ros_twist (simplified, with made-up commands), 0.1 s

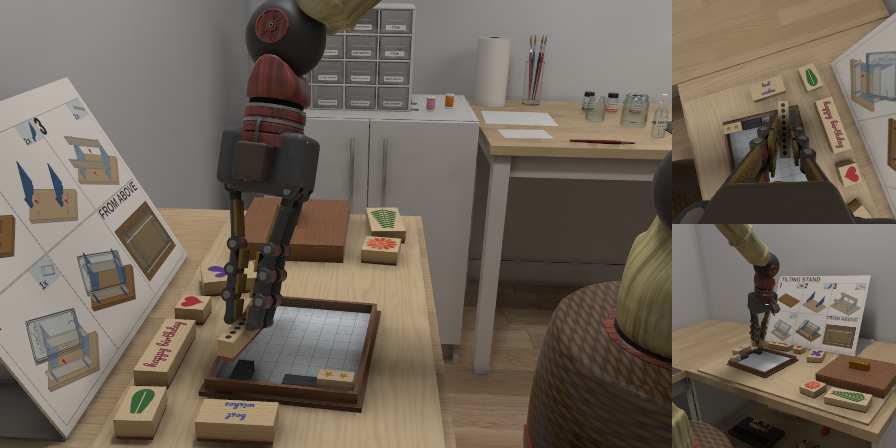R 538 180 887, 9 37 -92, 97 -24 0, 16. Camera 388 786 1216, 9 -93 -36, -99 -11 1

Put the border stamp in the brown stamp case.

twist: {linear: {x: 0.052, y: -0.043, z: -0.038}, angular: {x: 0.03, y: 0.02, z: 0.48}}
gripper: {position: 0.009}
